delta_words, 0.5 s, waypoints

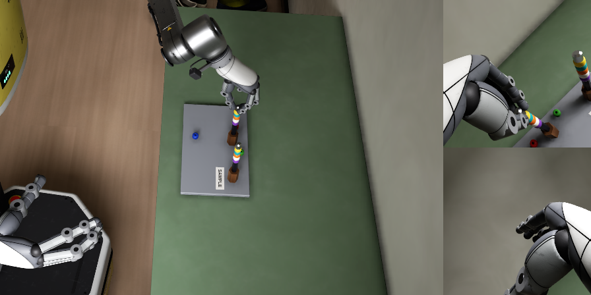R -166 886 532, 63 -7 77, 77 4 -63, 104, tips 9 -10 133, 25 112 135, 7 113 135, -11 113 131. L 152 1281 1077, 0 100 1, -97 0 23, 5, tips 17 -40 134, 25 -59 135, 7 -62 135, -11 -44 68. Base. Camera 1444, 7 80 59, 100 -9 0

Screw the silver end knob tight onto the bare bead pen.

R away 1 tipaway 0 L left 1 away 3 cw 61 tipleft 1 close 5t501487496i499506499m500507497r500499494 B500500500
